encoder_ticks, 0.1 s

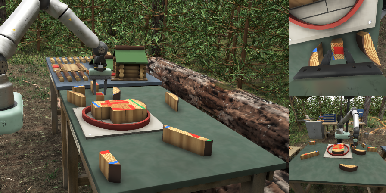R joints -51 43 -36 102 33 46 95, 514 219 69, 0 0 -100, -99 12 0, 40. Torso joints 531. Base. Camera 170 -1289 497, 35 89 -28, 93 -36 4
1464,2537,1639,3210,2429,2575,3133,40,531,0,0,2048

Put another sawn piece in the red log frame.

1464,2537,1638,3210,2429,2575,3133,31,531,0,0,2048
